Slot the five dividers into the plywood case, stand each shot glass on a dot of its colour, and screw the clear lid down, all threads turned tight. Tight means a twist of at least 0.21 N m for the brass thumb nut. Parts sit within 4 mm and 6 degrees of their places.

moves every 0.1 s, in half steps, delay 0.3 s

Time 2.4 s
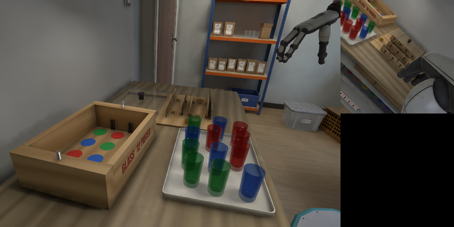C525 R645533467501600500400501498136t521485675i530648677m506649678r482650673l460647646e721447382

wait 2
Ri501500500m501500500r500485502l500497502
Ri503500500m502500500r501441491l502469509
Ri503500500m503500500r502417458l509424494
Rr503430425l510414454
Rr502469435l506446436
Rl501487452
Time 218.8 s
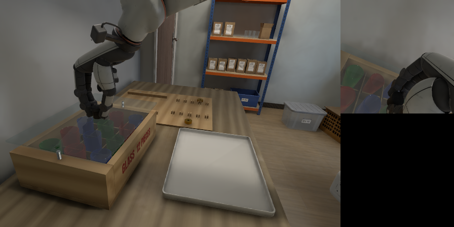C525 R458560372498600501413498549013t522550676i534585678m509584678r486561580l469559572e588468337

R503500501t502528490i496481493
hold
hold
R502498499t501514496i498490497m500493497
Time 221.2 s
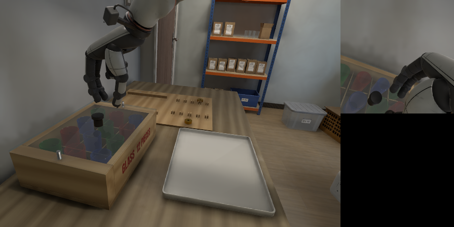C525 R465553381497600502416497554037t522537676i534595678m509596678r486558593l470556585e593465338

R564504582502516499500t500498501
R565504581499516498500
R565504581499516498500
R566504583501516497500
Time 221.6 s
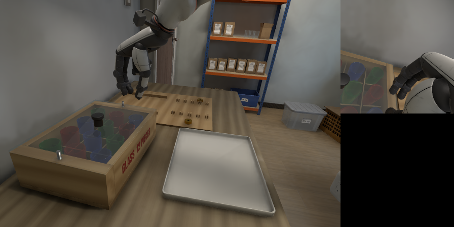C525 R479554399497600501423497564031t522541676i534593678m509594677r486557593l470556584e600461342

R565510581501516497500
R565514581502516499500
R565516580502516499500
R565518580500516500500
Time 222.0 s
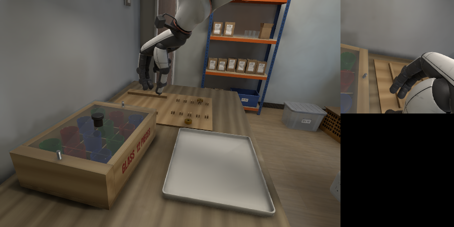C525 R491555415498600500431499572035t522539677i534595678m509595678r486557594l470556585e605459346

R563520580499516498500
R563524580501516497500
R562522578502516499500
R564520578502516499500
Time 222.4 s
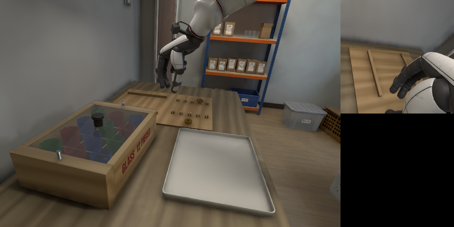C525 R507560435498600499441499581035t522539677i534595678m509595678r486557594l470556585e608459351

R564520578502516499500
R562522578502516499500
R562522578502516499500
R565522580501516497500
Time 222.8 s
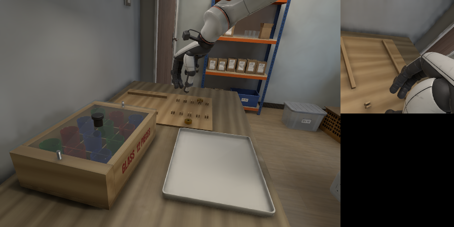C525 R521565453499600499451500587035t522539677i534595678m509595678r486557594l470556585e610461357

R562520578502516499500
R561526577502516499500
R560534573502514499500
R547540558502512499500
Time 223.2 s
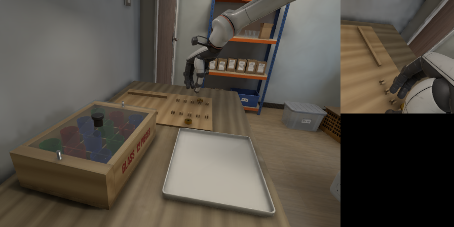C525 R533570468499600499461501592035t522539677i534595678m509595678r486557594l470556585e611465365

R525544531
R508536510504502498500
R503516501
hold
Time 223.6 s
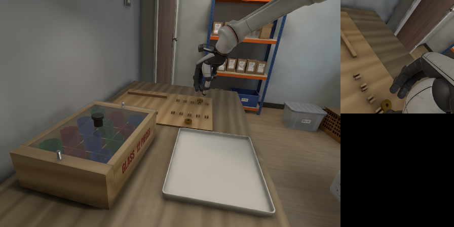C525 R546579485499600498471501596035t522539677i534595678m509595678r486557594l470556585e611471375

hold
hold
hold
hold
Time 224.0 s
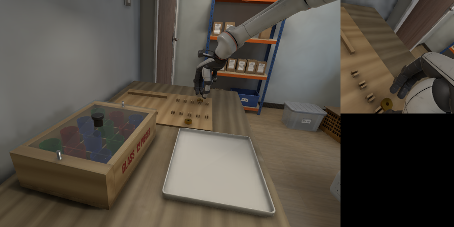C525 R547582486499600500472500596035t522539677i534595678m509595678r486557594l470556585e611473376

R499498498
hold
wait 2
R500516500
R496532502
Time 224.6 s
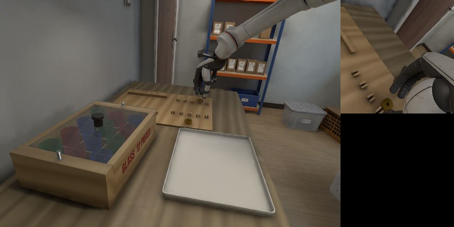C525 R546582486500600500472500596035t522539677i534595678m509595678r486557594l470556585e611473376

R496536502
R497524499
R501514497
hold
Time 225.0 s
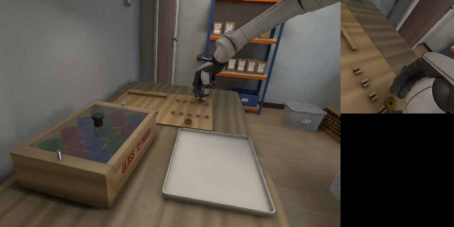C525 R546587486500600500472500596035t522539677i534595678m509595678r486557594l470556585e610474378

hold
Rt502505499i500498500m500498500
Rt502507499i500495500m500496500
Rt502507500m500496500
Rt501505500i500495500m500496500
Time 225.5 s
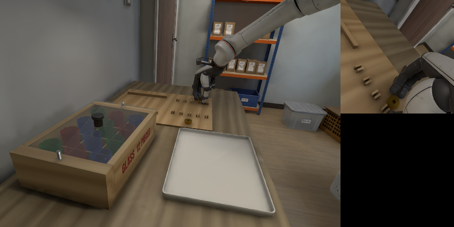C525 R546590486500600500472500596036t520538677i534595678m509595678r486557594l470556585e609476379

Rt501506500i500495500m500496500
Rt501507499i500495500m500496500
Ri500499500m500496500
Rt501507499m500501500
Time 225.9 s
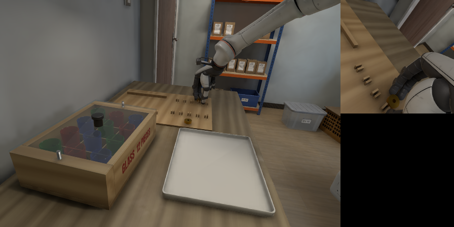C525 R546590486500600499472500596028t520541677i534590678m509590678r486557594l470556585e609476379

Rt501507499m500501500
hold
Rt501507500
Rt501507500
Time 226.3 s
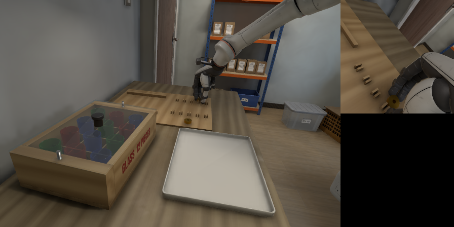C525 R546590486500600499472500596024t520543677i534588678m509588678r486557594l470556585e609476379

Rt501505498i499497499m500498499
Rt502510496i499494498m500495498r500500498l501500497
Rt502515495i499491497m500493497r500500496l501500496
Rt502517495i499490497m499493497r500500496
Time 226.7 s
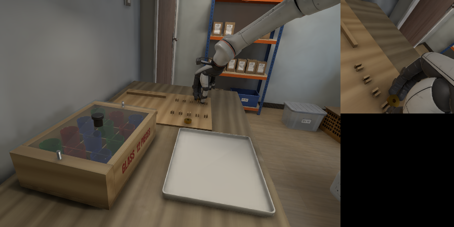C525 R546590486500600500472500596023t520545678i534589679m509590678r486557594l470556585e609476379

R501494497r500500496l501501496
R501472497r500500496l501501496
R498442494t502511497i498493498m500496499r500500496
R483418479500490500500t502512497i498492498r500501496l500501497
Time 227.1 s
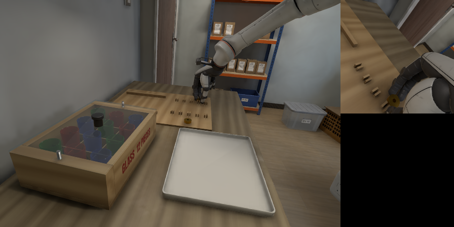C525 R546590486500600500472500596020t521546677i534588678m509588677r486557590l470556582e609476379

R465414462500480500500t502511497r500501496l500501497
R447430444500472500500t502513497m500495499r499501496l500501497
R434454432500464500500t503514496i498491497m500495498r499501496l500501497
R429470427498462501500t503515496i498490497m500494498
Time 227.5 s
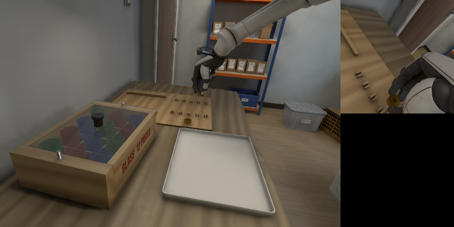C525 R543577484499600500467500594020t520547676i534589678m508587677r486557585l470557577e610472375

R430476429498462501500r500502498l500501498
R429478427498460501500
R429478427498460501500
R428478428499462503500r499502499
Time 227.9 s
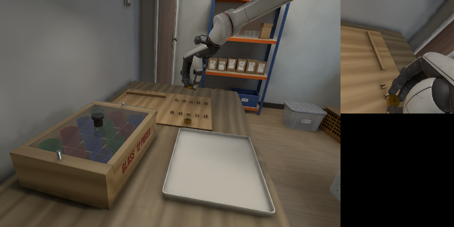C525 R531568472500600500447500585019t520547676i534588678m508587677r486558581l469558573e610467368

R429480427499462503500
R429480425496462502500
R429480427496462502500
R429478427499460503500
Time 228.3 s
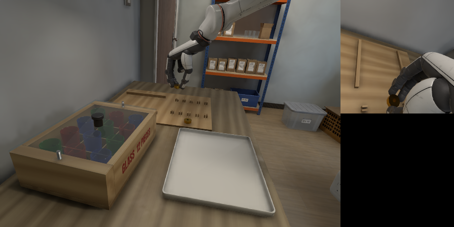C525 R513564454501600501422500563019t520547676i534588678m508587677r486560580l469559572e608466364

R432478428499462503500
R429478427497462503500
R429482427496462502500
R430484429498462501500
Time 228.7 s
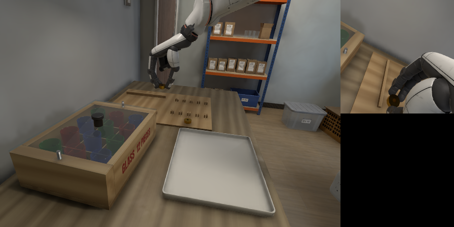C525 R497559439501600501407500538019t520547676i534588678m508587677r485561579l469559572e603467363

R429486427499462503500
R432490428499462503500
R435496431499464503500
R446508442498470501500
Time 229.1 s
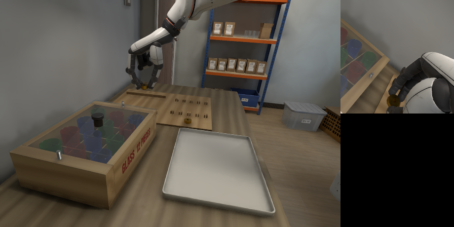C525 R481556424501600500400501509019t520547676i534588678m508587677r485561579l469559572e596472362

R461514457496478502500
R480510478
R495502493499498503500
hold
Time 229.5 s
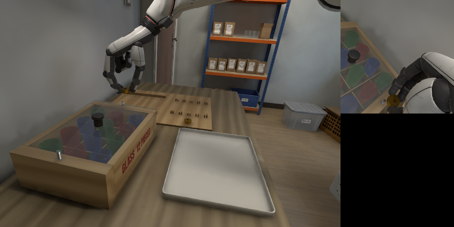C525 R468556410501600500401501484019t520547676i534588678m508587677r485561579l469559572e586481363

hold
hold
hold
R509512501
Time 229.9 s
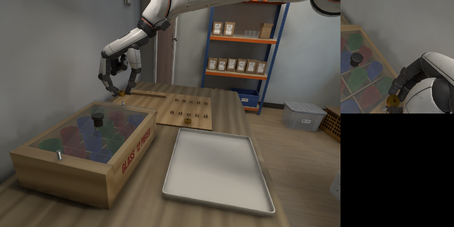C525 R466557408500600500402500481019t520547676i534588678m508587677r485561579l469559572e584483363

R513522501
R509516501
R504502500
hold
hold
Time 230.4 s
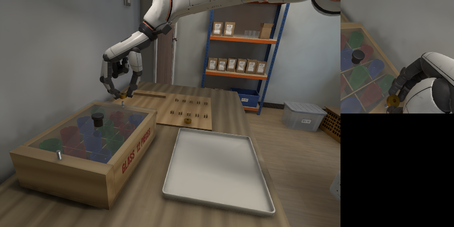C525 R467560409500600500402500482019t520547676i534588678m508587677r485561579l469559572e585483363

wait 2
R501500497
R499504498
R499506498
R499504498
R500502500
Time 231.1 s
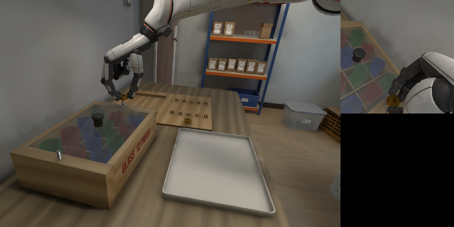C525 R468561409500600500402500482019t520547676i534588678m508587677r485561579l469559572e585483363

R500500500t502510498i498492498m501497499
R502502499
R503502497
R501502497t502511497
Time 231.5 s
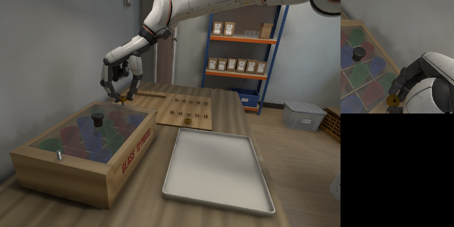C525 R467563409500600500402500482019t520547676i534588678m508587677r485561579l469559572e584484363

R502498499
hold
hold
hold
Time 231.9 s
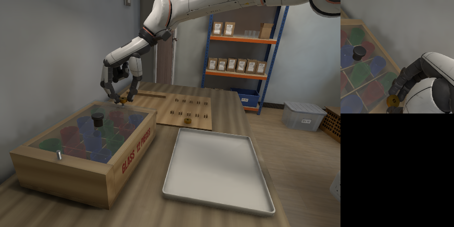C525 R467564409500600500402500482020t520546677i534588678m509587678r485561579l469559572e584484364

hold
R501502497
R501508497t502508498i499494498m500498499
Rt501503500i500498500m500499500
Rt500499500i500501500m500501500
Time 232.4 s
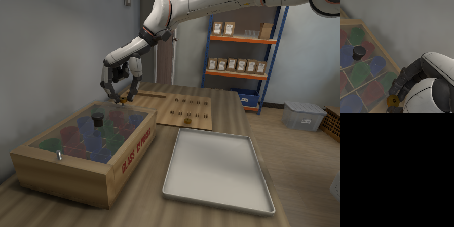C525 R467564409500600500402500482020t520546677i534588678m509587678r485561579l469559572e584484364

Rt500499500i500502500
Rt500498500i499502500m500502500
Rt500498500i500502500m500503500
Rt500494500i500505500m500506500r500499502l500499502
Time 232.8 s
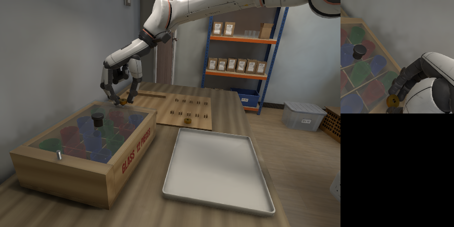C525 R467565409500600500402500482022t520545677i534589679m509588678r485561579l469559572e584484364

Rt501494500i500505500m500507500
Rm500504500r500497508l501497507
Rt501498499m500501500r500498506l501498505
Ri500500499l502497505
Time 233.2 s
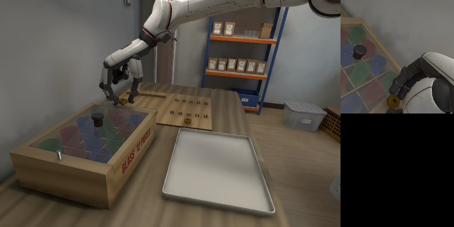C525 R467565409500600500402500482029t520542677i534592679m509592678r486561580l469559573e584484364

Rr500500503l501498504
Rr500500503
R492498497r500500503l501500503
R483496490r500500503
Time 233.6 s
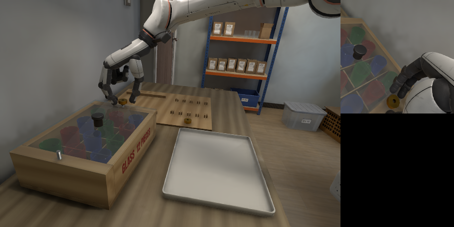C525 R467565409500600500402500482037t521538676i534596678m509596678r486558587l469556579e584484364

R481498473r500500503l500501502
R480496463t501501500r500500503
R471496466t502505500r500499502
R458496482t502509499
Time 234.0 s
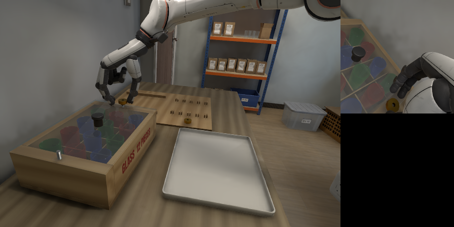C525 R465565408500600499402500482037t521537676i534595678m509595678r486558591l470554583e583486364

R458498508t500511499
R470498532t497510498
R492498544t494506499
R512498547t493501500
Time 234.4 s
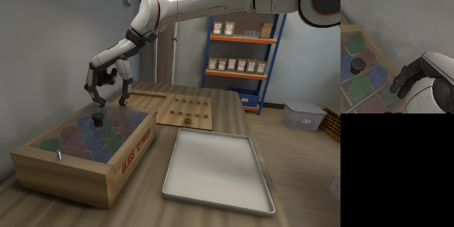C525 R457565402501600499402500482039t526535677i534595678m509595678r486557594l469555584e579489362

R531498535t494497501
R543498515t497493501
R546498492t499490502
R538498472t502489502
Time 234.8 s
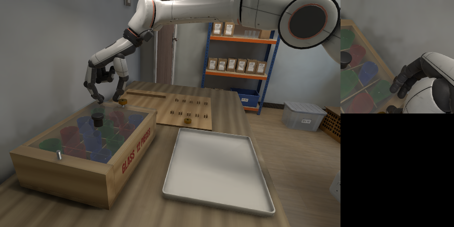C525 R455565410500600500402500482027t522547675i534595678m509595678r486557594l469555584e575500366

R516498455t506490502
R495500450t508495501
R473500461499500498500t509501500
R460498482t506507499
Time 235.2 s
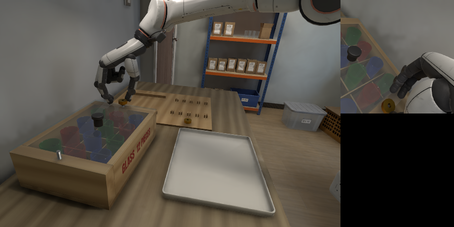C525 R464565409499600500402499482038t514536677i534595678m509595678r486557594l470555584e581488365

R458498508t503510499
R469498530t499511499
R492498544t494509499
R513498549t490505499
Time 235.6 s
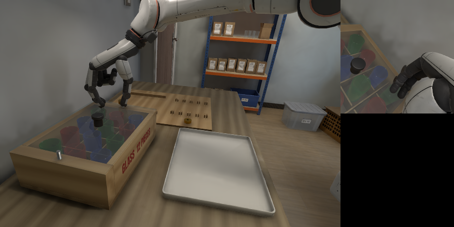C525 R458565402501600499402501482044t526530677i534595678m509595678r486557594l470555584e579489362

R533498538t491499500
R544500519t492493501
R547498494t495487503
R541500473t499485503
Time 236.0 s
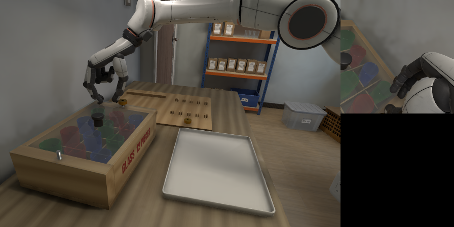C525 R456565410500600499402500482025t525549674i534595678m509595678r486557594l470555584e575500366

R524500473t504487503
Rt507493501
Rt507498500
Rt504500500
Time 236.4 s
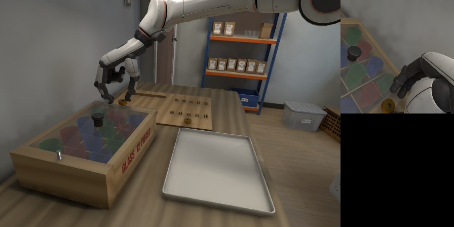C525 R464565409500600500402500482037t514537676i534595678m509595678r486557594l470555584e581488365

Rt502504500
Rt500505499
R504498500
Rt499505499
hold
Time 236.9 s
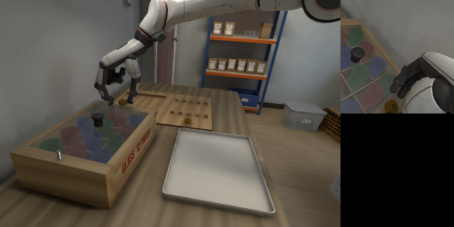C525 R464565408500600499402500481040t522534677i534595678m509595678r486557594l470555584e582487364

Rt499504500
Rt499505500
hold
R497498488t499505499
R492498469t499505499
R478500461t500506499
R463500472t502509498
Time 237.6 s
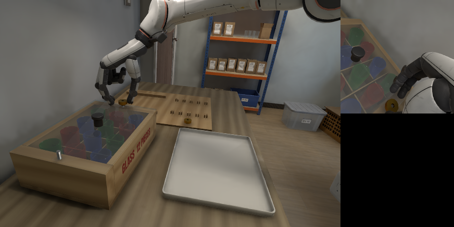C525 R465565408500600499402500482038t522536677i534595678m509595678r486557594l470555584e582486364

R457498494t501512498
R461498520t497513497
R479498539
R502498549t493504499
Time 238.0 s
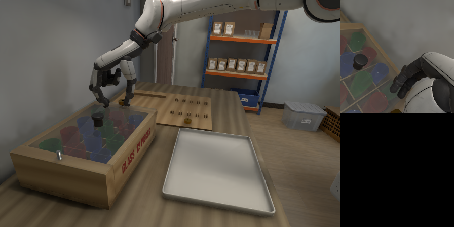C525 R460565403501600499402501482042t524532678i534595678m509595678r486557594l470555584e580488362

R523498540t495499500
R537498522t498495501
R543496500t500493502
R540496477t502492502
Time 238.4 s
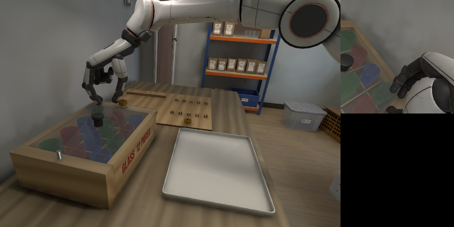C525 R455565408501600500402501482029t522545675i534595678m509595678r486557594l470555584e575500366

R528498469t503491502
R513500478t506494501
Rt506497501
R500500496
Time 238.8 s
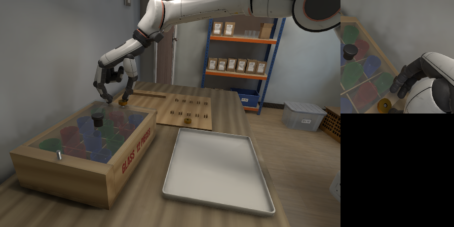C525 R463565411500600500402500482033t516541676i534595678m509595678r486557594l470555584e581489365

Rt503501500
R499498487t501503500
R492498469
R479498463t500504499
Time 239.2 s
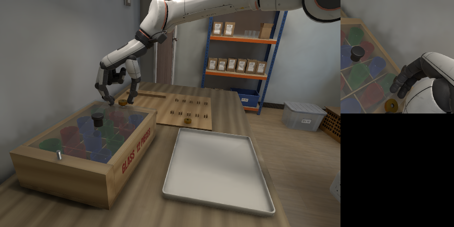C525 R465565409500600499402500481040t522534677i534595678m509595678r486557594l470555584e582487364

R465498473t501506499
R459498495t499509498
R461496520
R479498539t495507499
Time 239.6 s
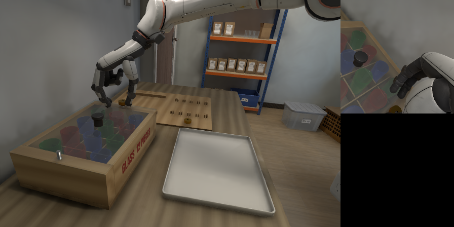C525 R462565404500600499402500482042t523532678i534595678m509595678r486557594l470555584e581486362

R502498549t493503499
R524498542t493499500
R541500527t494495501
R546498503t496490502
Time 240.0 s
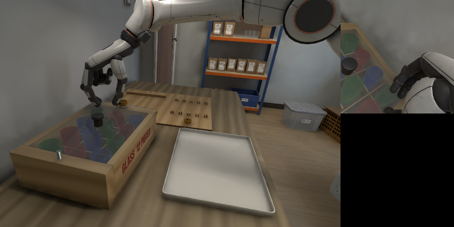C525 R454566406501600499402501482031t526543676i534595678m509595678r486557594l470555584e575498365

R544498480t500489502
R529500471t503490502
R513500479t506494502
Rt506498501
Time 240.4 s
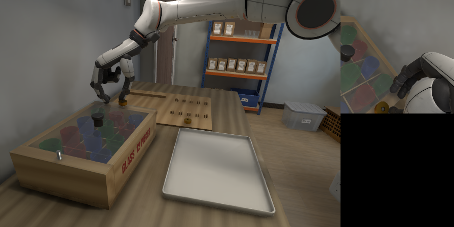C525 R461565412500600500402500482029t516545675i534595678m509595678r486557594l470555584e579493366

Rt504500500
Rt503502500
R499498487
R492498469t501503500
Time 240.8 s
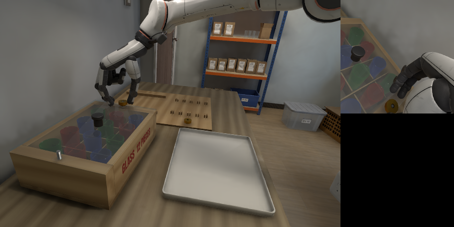C525 R464566408500600500402500481040t519534677i534595678m509595678r486557594l470555584e582487364

R479498463t501504499
R465498473t502507499
R456498492t500509498
R457496511t498510498
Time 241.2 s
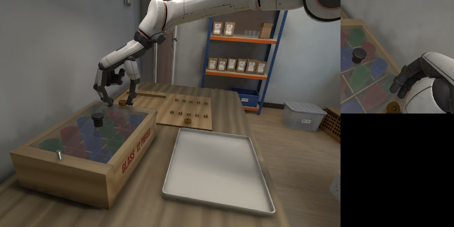C525 R464566406500600499402500482042t521532678i534595678m509595678r486557594l470555584e582486363

R462496524t496507498
R482498540t495503500
R509500555t498498500
R531498550t499497501
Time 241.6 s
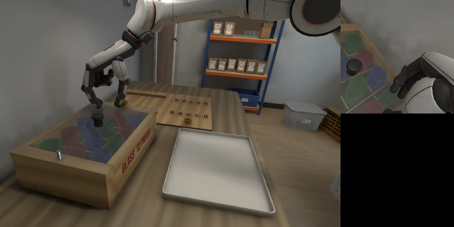C525 R456566403501600499402501482037t526537677i534595678m509595678r486557594l470555584e576495363

R541496527
R546496507
R547496488t500499500
R545498462
